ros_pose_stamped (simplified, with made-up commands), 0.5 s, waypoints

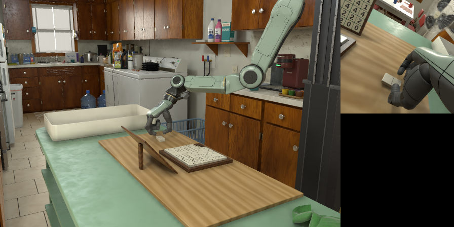R 583 -222 33, -3 14 -99, 99 16 -1, 16, tips 23 32 129, 23 81 131, 8 52 89, -13 48 79. Camera 816 1125 446, -20 -95 -22, -98 21 0
pose: {position: {x: 0.5833, y: -0.2223, z: 0.0330}, orientation: {x: -0.645, y: -0.760, z: -0.044, w: 0.059}}
gripper: {position: 0.0159}
thumb: {thumb_x: 0.0225, thumb_y: 0.0316, thumb_z: 0.1291}
index: {index_x: 0.0228, index_y: 0.0809, index_z: 0.1308}
middle: {middle_x: 0.0078, middle_y: 0.0523, middle_z: 0.0893}
ring: {ring_x: -0.0134, ring_y: 0.0484, ring_z: 0.0793}

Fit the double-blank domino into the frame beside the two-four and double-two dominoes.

pose: {position: {x: 0.5812, y: -0.2145, z: 0.0199}, orientation: {x: -0.645, y: -0.760, z: -0.044, w: 0.058}}
gripper: {position: 0.0157}
thumb: {thumb_x: 0.0226, thumb_y: 0.0317, thumb_z: 0.1291}
index: {index_x: 0.0226, index_y: 0.0808, index_z: 0.1307}
middle: {middle_x: 0.0078, middle_y: 0.0524, middle_z: 0.0895}
ring: {ring_x: -0.0134, ring_y: 0.0483, ring_z: 0.0786}
